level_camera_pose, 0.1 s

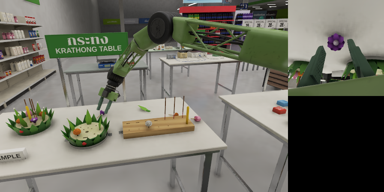R -276 463 942, -39 85 -35, 86 21 -46, 49. Base. Camera 490, -1 36 93, 100 3 0
R431616485461585465586521454049 B500500500

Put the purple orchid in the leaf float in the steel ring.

R430618485461585465586521454049
